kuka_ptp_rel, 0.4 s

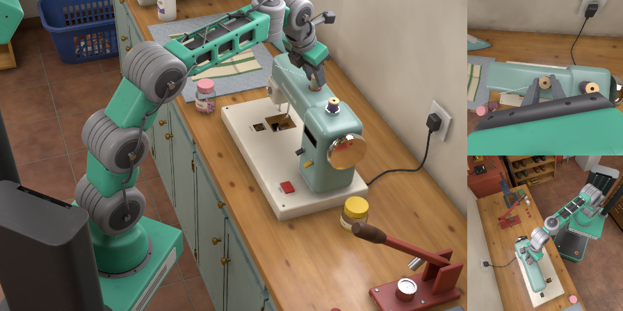R joints 26 12 16 67 0 60 0, 620 -267 308, 39 -18 -90, -43 -90 0, 26. Torso joints 535. Camera -733 -633 1302, 68 29 -68, 42 -91 2

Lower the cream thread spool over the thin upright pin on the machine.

PTP_REL {A1 0.01, A2 -0.03, A3 0.02, A4 0.07, A5 0.00, A6 -0.10, A7 0.00}
GRIP(45.7)
